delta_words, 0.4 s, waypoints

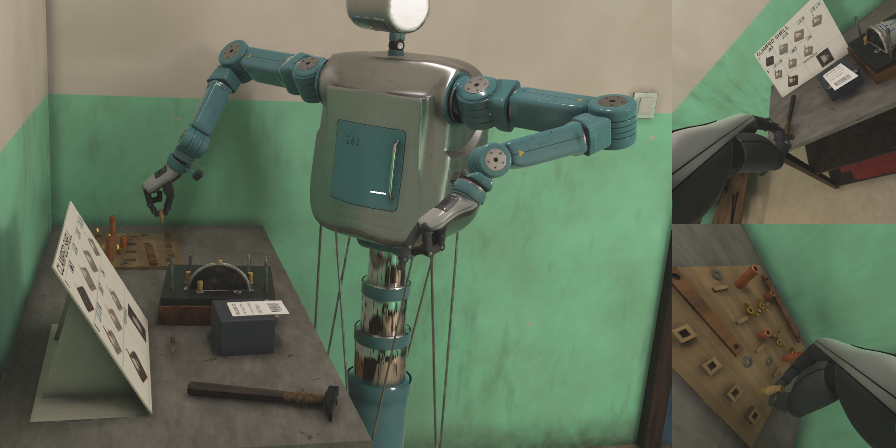R -445 601 2276, 3 94 33, -97 11 -22, 0, tips 15 35 125, 16 56 126, 7 44 65. L 212 483 1555, 0 100 0, 83 0 55, 0, tips 33 -78 95, 29 -110 121, 5 -40 64. Base. Camera 1535, 2 26 97, 100 -6 0

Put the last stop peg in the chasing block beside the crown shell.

R left 29 up 3 near 106 tipnear 16 ccw 1 tipright 20t501507498i501494498m500500500 L left 1t500500500i500500500m500500500 B500500500
